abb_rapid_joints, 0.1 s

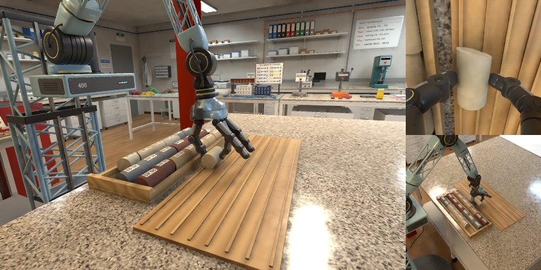R joints 4 44 4 116 -13 14 12, 669 -6 52, 11 -1 -99, 99 -1 11, 40, tips 0 -33 175, 30 115 165, 0 30 178, -30 116 165. Torso joints 675. Base. Camera 931 -636 301, -41 87 -27, 91 42 -3
MoveAbsJ [4.1,44.0,4.4,115.7,-13.3,14.3,12.2], vmax, fine, tool0;
g_MoveTo 39.8;
Set_thumb [0.0,-33.1,175.4];
Set_index [30.3,115.2,164.7];
Set_middle [0.0,30.0,177.7];
Set_ring [-30.3,115.5,164.7];
Set_torso [674.6];
Set_base [0.0,0.0,0.0];

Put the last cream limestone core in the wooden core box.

MoveAbsJ [5.1,40.9,5.4,116.4,-12.9,16.8,11.6], vmax, fine, tool0;
g_MoveTo 25.2;
Set_thumb [0.0,-6.7,166.1];
Set_index [30.3,107.3,170.1];
Set_middle [0.0,-9.2,160.9];
Set_ring [-30.3,107.7,170.1];
